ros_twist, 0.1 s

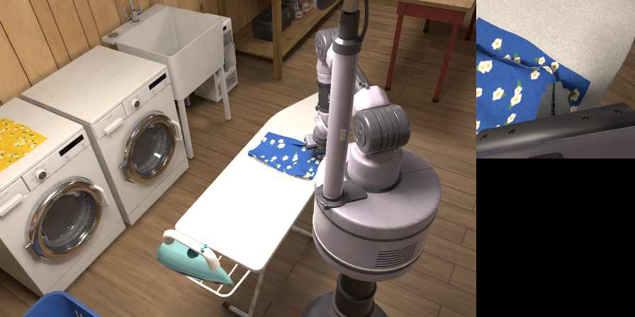R 488 -1 904, 42 -1 -91, -2 -100 0, 3. Camera -761 487 2137, 72 -10 -68, -21 -97 -8

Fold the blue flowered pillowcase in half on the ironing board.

twist: {linear: {x: 0.007, y: -0.012, z: 0.000}, angular: {x: 0.00, y: 0.00, z: 0.00}}
gripper: {position: 0.043}
